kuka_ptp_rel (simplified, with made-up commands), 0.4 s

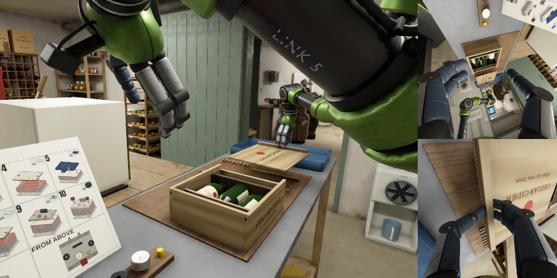R joints 71 13 90 -10 -95 -128, 259 -627 140, 26 38 -89, 50 74 46, 8, tips 0 -11 143, 12 14 148, -12 14 147. L joints 8 24 101 60 -85 161, 615 115 371, -3 -60 -80, 76 -53 38, 70, tips 0 44 145, 12 -43 147, -12 -43 147. Torso joints 805. Base. Camera 509 452 408, 7 -97 -23, -100 -7 2

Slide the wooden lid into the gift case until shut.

R: PTP_REL {A1 -3.96, A2 -4.83, A3 8.04, A4 -0.67, A5 -3.80, A6 5.10}
R: GRIP(0.0)
R: SET_thumb({thumb_x 0.0, thumb_y -1.4, thumb_z 0.6})
R: SET_index({index_x 0.0, index_y -0.4, index_z -1.3})
L: GRIP(70.2)
